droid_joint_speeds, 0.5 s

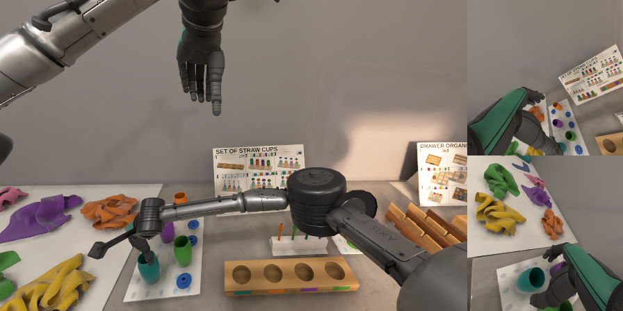R joints 79 10 -99 80 50 -53 56, 505 120 136, -1 0 -100, 87 50 -1, 76, tips 15 2 125, 24 92 126, 6 92 125, -10 40 66, -21 39 60. L joints 107 -2 -62 68 59 -107 60, 488 -94 548, 0 0 -100, -100 0 0, 96, tips 15 12 123, 21 -106 124, 4 -106 125, -13 -107 122, -28 -104 102. Torso joints 388. Base. Head -17 27. Camera 95 -26 635, 84 -25 -47, -29 -96 0

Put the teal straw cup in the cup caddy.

[-0.08, -0.02, -0.03, -0.08, -0.06, 0.07, -0.01, 0.26, 0.000, 0.004, 0.000, 0.000, 0.000, 0.000, 0.002, -0.002, 0.000, 0.000, 0.000, 0.000, 0.000, 0.000, 0.000, 0.00, 0.00, 0.00, 0.00, 0.00, 0.00, 0.00, 0.00, 0.000, 0.000, 0.000, 0.000, 0.000, 0.000, 0.000, 0.000, 0.000, 0.000, 0.000, 0.000, 0.000, 0.000, 0.000, 0.000, 0.000, 0.000, 0.000, 0.00, 0.00]
